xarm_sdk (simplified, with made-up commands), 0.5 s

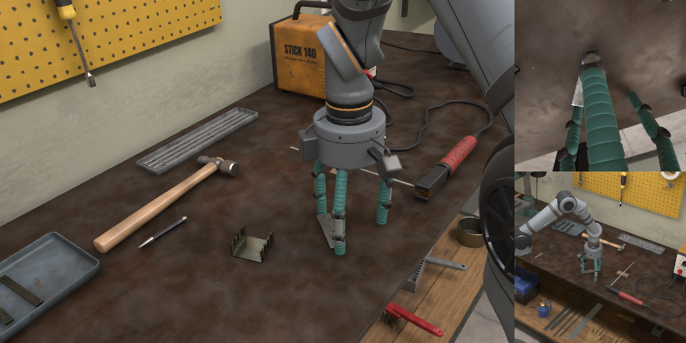R 452 -365 869, 0 0 -100, 35 -94 0, 99. Camera 151 124 1346, 60 -59 -53, -74 -66 -10
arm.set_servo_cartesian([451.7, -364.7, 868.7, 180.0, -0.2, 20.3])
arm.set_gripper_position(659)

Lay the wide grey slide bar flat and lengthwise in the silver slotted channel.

arm.set_servo_cartesian([469.6, -333.1, 914.2, 180.2, 0.0, 8.4])
arm.set_gripper_position(565)
